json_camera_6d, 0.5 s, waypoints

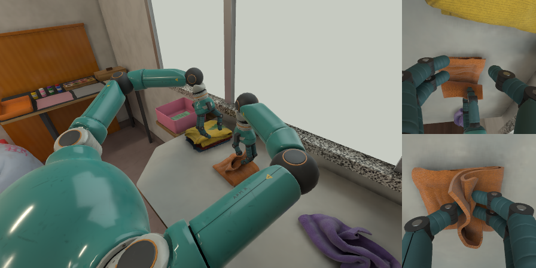R 164 95 786, 7 82 56, 58 43 -69, 5, tips 0 -11 144, 12 11 145, -12 11 145. L 52 -13 857, 34 87 36, 79 -47 40, 51, tips 0 34 145, 12 -33 146, -12 -34 147. Base. Camera 598, -8 -83 -56
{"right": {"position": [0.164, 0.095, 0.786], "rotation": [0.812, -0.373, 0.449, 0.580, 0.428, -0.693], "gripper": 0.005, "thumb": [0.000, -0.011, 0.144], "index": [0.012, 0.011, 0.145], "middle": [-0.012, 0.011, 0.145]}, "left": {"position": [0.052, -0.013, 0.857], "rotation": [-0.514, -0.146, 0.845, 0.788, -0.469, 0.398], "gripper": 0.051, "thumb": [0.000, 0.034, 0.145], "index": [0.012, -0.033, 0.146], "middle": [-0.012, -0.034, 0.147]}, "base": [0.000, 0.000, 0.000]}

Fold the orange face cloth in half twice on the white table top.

{"right": {"position": [0.156, 0.090, 0.796], "rotation": [0.812, -0.373, 0.449, 0.580, 0.428, -0.693], "gripper": 0.000, "thumb": [0.000, -0.004, 0.141], "index": [0.012, 0.006, 0.143], "middle": [-0.012, 0.006, 0.143]}, "left": {"position": [0.052, -0.013, 0.857], "rotation": [-0.516, -0.145, 0.844, 0.787, -0.470, 0.400], "gripper": 0.051, "thumb": [0.000, 0.035, 0.145], "index": [0.012, -0.033, 0.146], "middle": [-0.012, -0.034, 0.147]}, "base": [0.000, 0.000, 0.000]}
